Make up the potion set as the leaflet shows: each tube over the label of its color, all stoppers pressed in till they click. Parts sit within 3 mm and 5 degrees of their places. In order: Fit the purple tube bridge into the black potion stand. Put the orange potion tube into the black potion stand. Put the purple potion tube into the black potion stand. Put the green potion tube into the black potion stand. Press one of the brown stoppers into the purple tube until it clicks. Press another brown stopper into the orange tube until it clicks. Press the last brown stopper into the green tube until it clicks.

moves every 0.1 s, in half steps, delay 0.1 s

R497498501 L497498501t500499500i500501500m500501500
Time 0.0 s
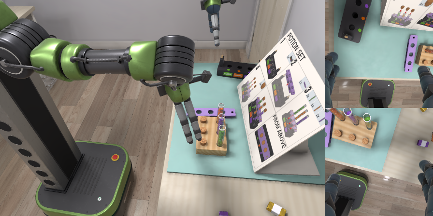C544 R508619363516599498525494403126t500425646i512574647m488574647e419563368 L543616466514598484491485402126t500575645i512426647m488426647e450555490

R490502488501502498500 L491506491504498500500t500491500i500509500m500509500
R478510468504506493500 L483516476510496498500t500488500i500512500m500512500
R459516441506512488500 L467532451520492497500t500489500i500511500m500511500
R438522414510518480500 L451542430528488494500t500498500i500501500m500501500
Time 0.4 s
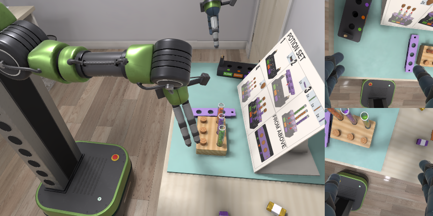C544 R506620361518598499523495403126t500425646i512574647m488574647e417564368 L542618464514598487492488401112t500565646i512436647m488436647e449556490

R416524396511522474500 L433546412535484489500t500489501i500508501m500508501
R397522384512526468500 L419542400540480480500t500498500i500502500m500502500
R382514383509530464500 L406530393538476470500t500488501i500510501m500510501
R372506389508532462500 L396512395532476460500t500501499i500500499m500500499
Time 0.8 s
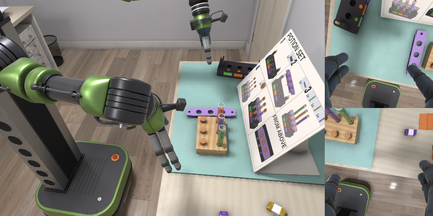C544 R494624344532595502510499401126t500425646i512574647m488574647e403570365 L532625451521598508501508400099t500558646i512442647m488442647e437564481

R364496401504534462500 L391492401522478453500t500493500i500505500m500505500
R358486413500536460500 L389472409513482448500t500505499i500497499m500497499
R353472427495540457500 L390454417504488448500
R351460439492542458500 L392438426495492448500
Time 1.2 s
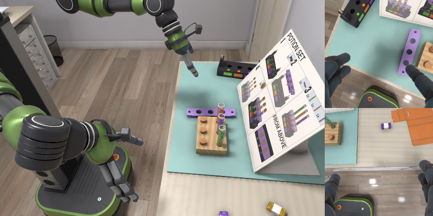C544 R473623327552585497491502400126t500425646i512574647m488574647e382576369 L516624435542588524517519403095t500556646i512444647m488444647e415573477

R356448453488542458500 L396430435490496450500
R364440466486542461500 L404426446485500454500
R385438479483538467500 L417430455484502460500
R407444488485532472500 L434440466484504469500
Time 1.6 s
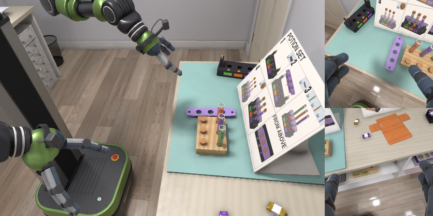C544 R450615319568571479469502405126t500425646i512574647m488574647e366577386 L500612424563574522523509403100t500559646i512442647m488442647e396577483

R437458495489522483500 L455458479489504478500
R465476498494512490500 L476476490
hold
hold
